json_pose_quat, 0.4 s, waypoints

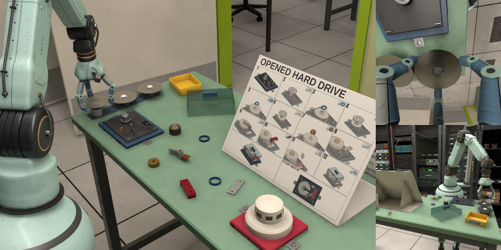R 392 199 57, 0 0 -100, -51 86 0, 86, tips 0 -53 147, 44 25 146, -44 24 147. Base. Camera -558 -813 748, 71 48 -51, 53 -85 -6
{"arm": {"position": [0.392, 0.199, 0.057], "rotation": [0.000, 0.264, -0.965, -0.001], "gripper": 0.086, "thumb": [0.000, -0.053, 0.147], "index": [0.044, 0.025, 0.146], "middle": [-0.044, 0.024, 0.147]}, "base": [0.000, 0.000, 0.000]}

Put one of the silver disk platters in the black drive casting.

{"arm": {"position": [0.377, 0.099, 0.070], "rotation": [-0.004, 0.339, -0.941, 0.000], "gripper": 0.071, "thumb": [0.000, -0.049, 0.147], "index": [0.040, 0.022, 0.146], "middle": [-0.039, 0.022, 0.147]}}
